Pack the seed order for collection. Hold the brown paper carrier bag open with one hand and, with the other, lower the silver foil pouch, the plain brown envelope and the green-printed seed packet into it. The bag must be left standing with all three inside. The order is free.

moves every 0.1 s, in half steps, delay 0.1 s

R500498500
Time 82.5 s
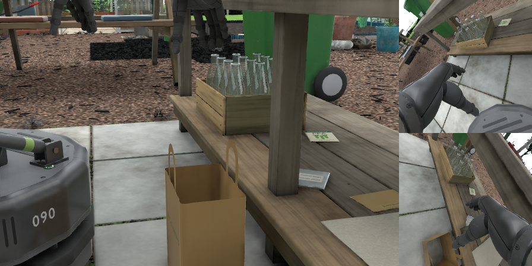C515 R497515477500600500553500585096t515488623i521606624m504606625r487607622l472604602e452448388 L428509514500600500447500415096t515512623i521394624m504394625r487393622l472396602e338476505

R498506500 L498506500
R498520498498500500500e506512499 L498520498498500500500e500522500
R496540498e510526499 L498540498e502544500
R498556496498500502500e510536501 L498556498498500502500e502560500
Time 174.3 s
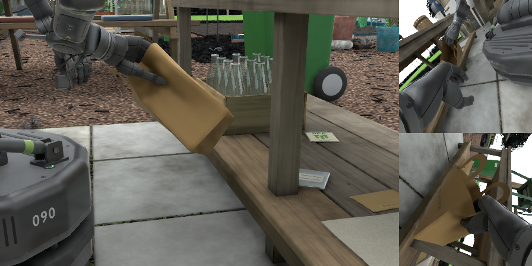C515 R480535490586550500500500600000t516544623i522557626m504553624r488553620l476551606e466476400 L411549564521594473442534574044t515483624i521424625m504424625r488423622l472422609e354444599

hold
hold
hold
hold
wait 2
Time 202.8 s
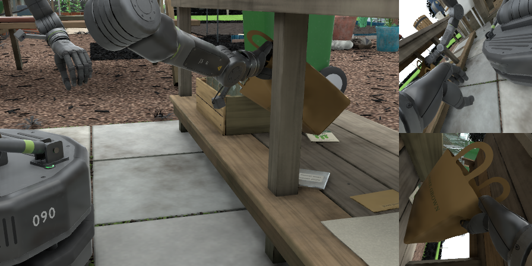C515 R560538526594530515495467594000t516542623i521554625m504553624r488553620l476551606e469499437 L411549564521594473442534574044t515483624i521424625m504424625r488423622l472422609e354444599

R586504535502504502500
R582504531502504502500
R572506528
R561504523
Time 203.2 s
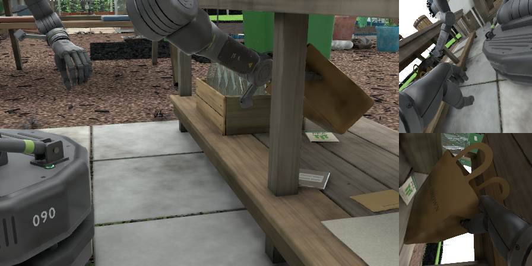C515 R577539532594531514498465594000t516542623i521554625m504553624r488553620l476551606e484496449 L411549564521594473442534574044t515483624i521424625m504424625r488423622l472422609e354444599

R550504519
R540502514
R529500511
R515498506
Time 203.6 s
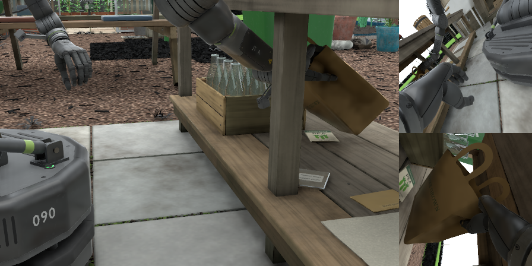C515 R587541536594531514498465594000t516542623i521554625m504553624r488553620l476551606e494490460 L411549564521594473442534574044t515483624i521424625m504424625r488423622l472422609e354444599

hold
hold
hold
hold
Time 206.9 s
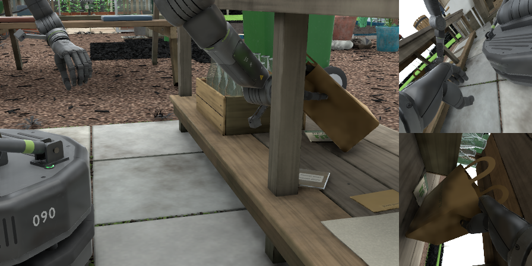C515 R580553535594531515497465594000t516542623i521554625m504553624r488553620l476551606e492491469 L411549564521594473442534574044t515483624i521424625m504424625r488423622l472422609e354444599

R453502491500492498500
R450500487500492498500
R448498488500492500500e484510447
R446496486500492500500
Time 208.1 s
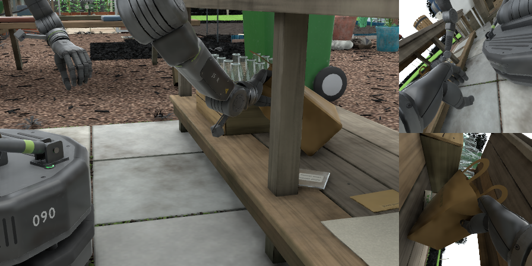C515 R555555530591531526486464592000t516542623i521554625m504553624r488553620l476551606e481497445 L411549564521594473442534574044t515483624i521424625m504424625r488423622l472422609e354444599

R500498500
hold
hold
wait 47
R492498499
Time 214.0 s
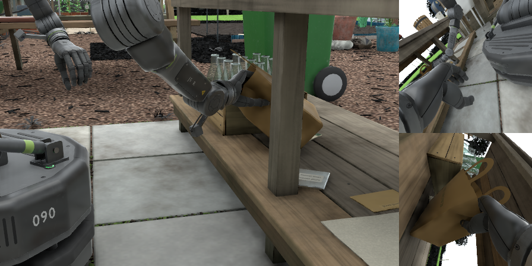C515 R541556529591532525486469594000t516543623i521554625m504553624r488553620l476551606e471499439 L411549564521594473442534574044t515483624i521424625m504424625r488423622l472422609e354444599

R446496488
R454496489e472502483
R461498490e480500486
R473498493
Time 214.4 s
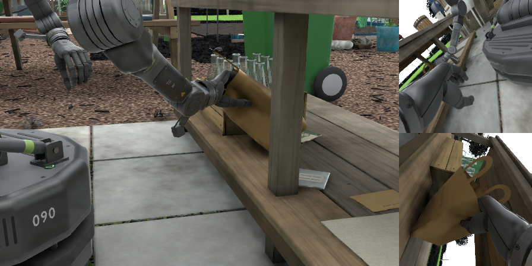C515 R531555527591533524486470594000t516543623i521554625m504553624r488553620l476551606e463500435 L411549564521594473442534574044t515483624i521424625m504424625r488423622l472422609e354444599

R481498496
R492498497
R496498498
hold
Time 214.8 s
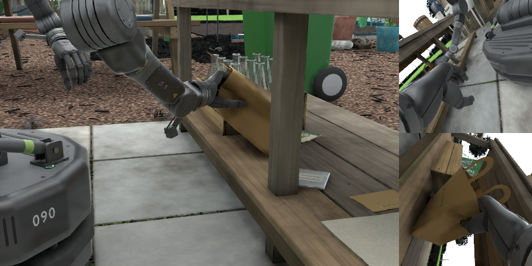C515 R527556526591533524486470594000t516543623i521554625m504553624r488553620l476551606e461500433 L411549564521594473442534574044t515483624i521424625m504424625r488423622l472422609e354444599

hold
hold
hold
hold
hold
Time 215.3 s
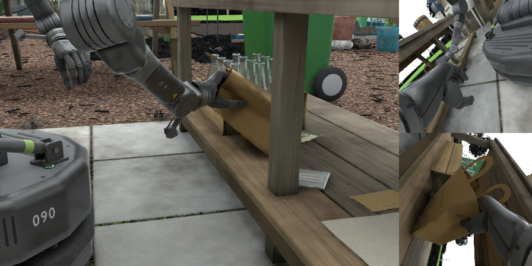C515 R527556526591533525486470594000t516543623i521554625m504553624r488553620l476551606e460500433 L411549564521594473442534574044t515483624i521424625m504424625r488423622l472422609e354444599

hold
hold
hold
hold
hold
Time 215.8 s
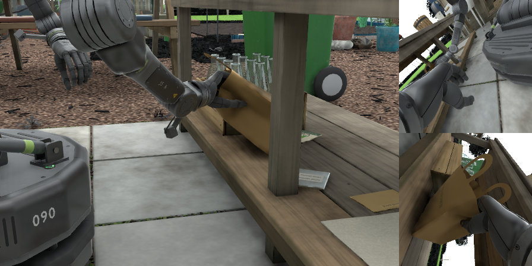C515 R527556526591533525486470594000t516543623i521554625m504553624r488553620l476551606e461500433 L411549564521594473442534574044t515483624i521424625m504424625r488423622l472422609e354444599

hold
hold
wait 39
R502478496502502500500
R505460491504504500500
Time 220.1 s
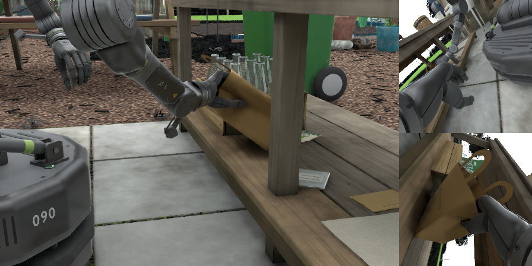C515 R527555526591533524486469594000t515543623i521554625m504553624r488553620l476551606e461500433 L411549564521594473442534574044t515483624i521424625m504424625r488423622l472422609e354444599

R509442489506506499500
R515436488506506499500
R521436492504506500500
R522444496504506500500
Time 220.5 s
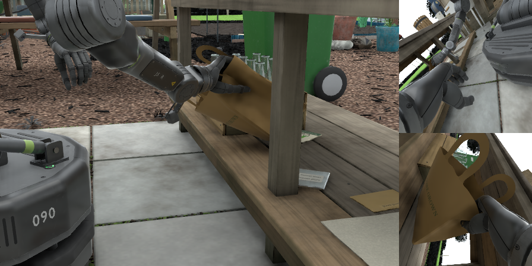C515 R530544524592532522489466593000t515543623i521554625m504553624r488553620l476551606e456499429 L411549564521594473442534574044t515483624i521424625m504424625r488423622l472422609e354444599

R518456498
R516466498502504498500
R510480499
hold
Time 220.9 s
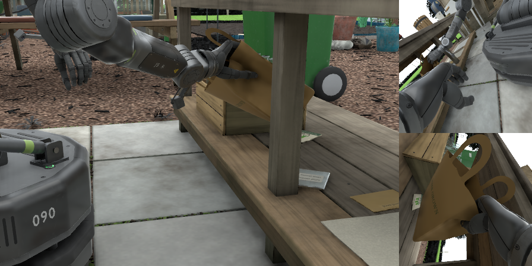C515 R533537523593531520492465593000t515543623i521554625m504553624r488553620l476551606e453500429 L411549564521594473442534574044t515483624i521424625m504424625r488423622l472422609e354444599

hold
hold
hold
hold
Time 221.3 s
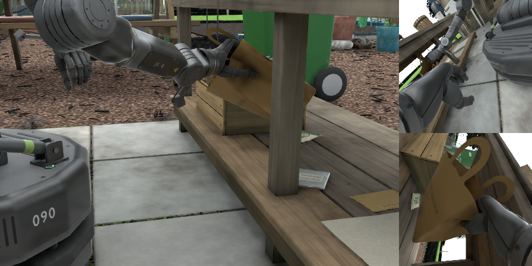C515 R534536524593531519492465593000t515543623i521554625m504553624r488553620l476551606e452500429 L411549564521594473442534574044t515483624i521424625m504424625r488423622l472422609e354444599

hold
hold
hold
hold
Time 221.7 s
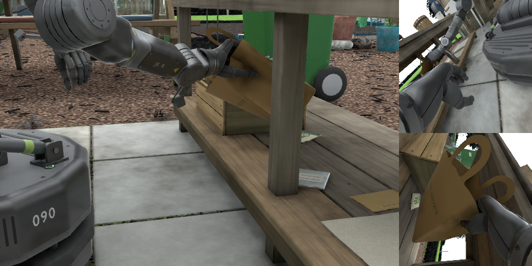C515 R534536524593531519492465593000t515543623i521554625m504553624r488553620l476551606e452500429 L411549564521594473442534574044t515483624i521424625m504424625r488423622l472422609e354444599

hold
hold
hold
hold
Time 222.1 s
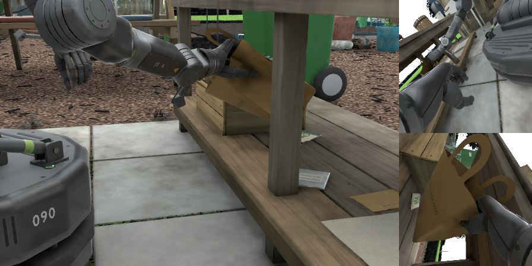C515 R534536524593531519492465593000t515543623i521554625m504553624r488553620l476551606e452500429 L411549564521594473442534574044t515483624i521424625m504424625r488423622l472422609e354444599

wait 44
R520500502502500502500
R543502505504500504500
R568504511507500505500
R580506515507500507500e585490523
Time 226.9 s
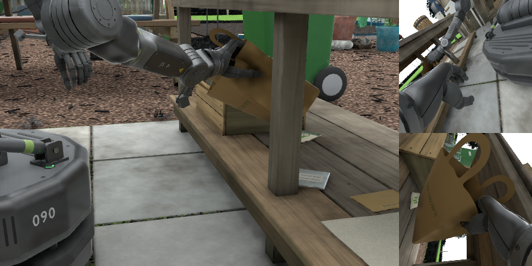C515 R538537524593531520492464593000t515542623i521554625m504553624r488553620l476551606e456500430 L411549564521594473442534574044t515483624i521424625m504424625r488423622l472422609e354444599

R593506518507500507500
R595506520505500508500
R593508522505500508500
R589506524505498506500
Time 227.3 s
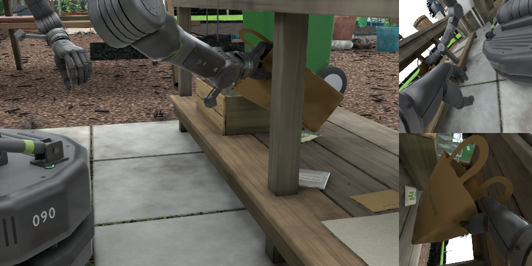C515 R553538527591534521494460591000t515542623i521554625m504553624r488553620l476551606e474497435 L411549564521594473442534574044t515483624i521424625m504424625r488423622l472422609e354444598

R585506523502498504500
R577506520
R563508519500500502500
R552506516
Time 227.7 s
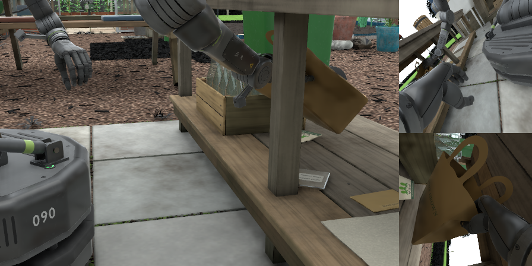C515 R572541532590537523495457590000t515542623i521554625m504553624r488553620l476551606e489492445 L411549564521594473442534574044t515483624i521424625m504424625r488423622l472422609e354444598

R538504514
R529502509
R515500504
hold
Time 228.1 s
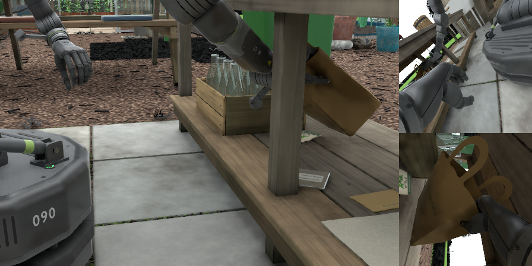C515 R581542535590537523495457590000t515542624i521554625m504553624r488553620l476551606e496489455 L411549564521594473442534574044t515483624i521424625m504424625r488423622l472422609e354444599

hold
hold
R498496500
hold
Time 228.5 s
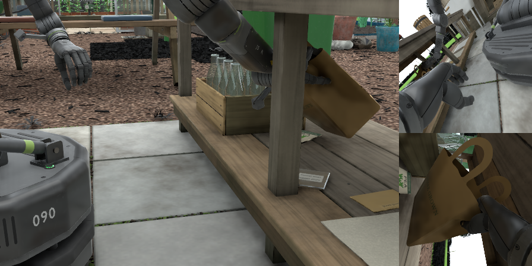C515 R582543535590538523495457590000t515541624i521554625m504553624r488553620l476551606e496488455 L411549564521594473442534574044t515483624i521424625m504424625r488423622l472422609e354444599

hold
hold
hold
hold
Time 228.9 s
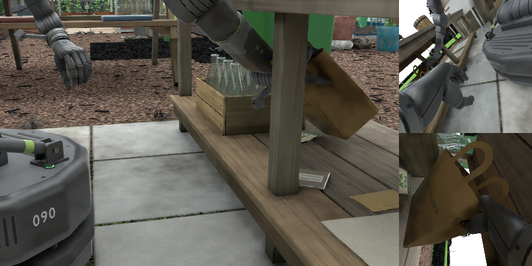C515 R582543535590538523495457590000t515541624i521554625m504553624r488553620l476551606e496488456 L411549564521594473442534574044t515483624i521424625m504424625r488423622l472422609e354444599

hold
hold
hold
hold
